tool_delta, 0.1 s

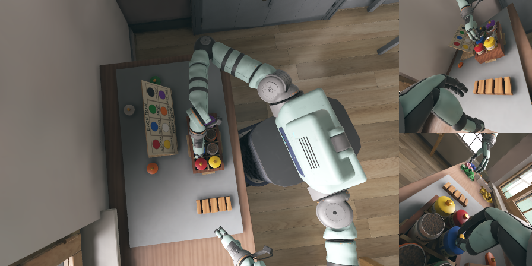R -2 994 73, -1 100 -4, -8 -4 -100, 7, tips 12 29 104, 18 49 105, 4 48 105. L 103 941 -252, 0 100 0, 79 0 -61, 59, tips 13 -3 105, 18 -75 105, 3 -75 105. Base. Camera 1105, 0 99 14, 100 0 0

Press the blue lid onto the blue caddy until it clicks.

R500500501500500500504t500497500i500501500m500502500 L500500499500500500499t500499500m500500500 B500500500
